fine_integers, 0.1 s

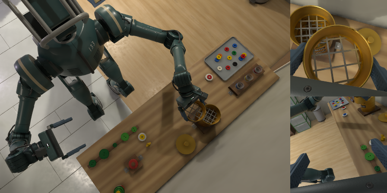R 392 -209 271, 11 93 -36, 98 -15 -9, 110. L 627 261 151, 63 0 -78, 2 -100 1, 103. Base. Camera 620 -41 1047, -21 18 -96, 63 77 0
39203,-20880,27100,-16318,-13071,-10229,11000,62696,26140,15069,29556,406,10465,10321,0,0,0

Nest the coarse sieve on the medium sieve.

39187,-20902,27101,-16313,-13072,-10230,11000,65775,29887,16771,29708,1508,10739,9000,-12,0,0
